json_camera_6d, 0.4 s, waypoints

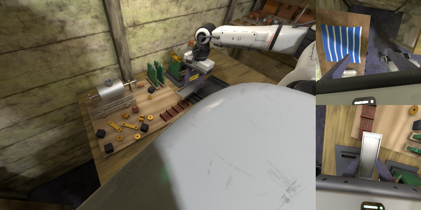R 172 -93 674, -1 64 76, -65 -58 48, 54. L -561 220 126, 0 64 77, 69 -55 46, 128. Base. Head -46 50. Camera 533, 0 -64 -77
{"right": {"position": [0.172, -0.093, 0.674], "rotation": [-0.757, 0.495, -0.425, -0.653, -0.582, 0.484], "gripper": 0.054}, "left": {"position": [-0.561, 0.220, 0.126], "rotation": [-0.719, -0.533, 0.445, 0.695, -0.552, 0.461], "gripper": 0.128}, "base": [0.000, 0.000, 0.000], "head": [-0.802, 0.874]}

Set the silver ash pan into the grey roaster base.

{"right": {"position": [0.261, -0.112, 0.696], "rotation": [-0.758, 0.501, -0.418, -0.652, -0.579, 0.489], "gripper": 0.046}, "left": {"position": [-0.561, 0.220, 0.127], "rotation": [-0.719, -0.533, 0.445, 0.695, -0.551, 0.462], "gripper": 0.128}, "base": [0.000, 0.000, 0.000], "head": [-0.797, 0.873]}
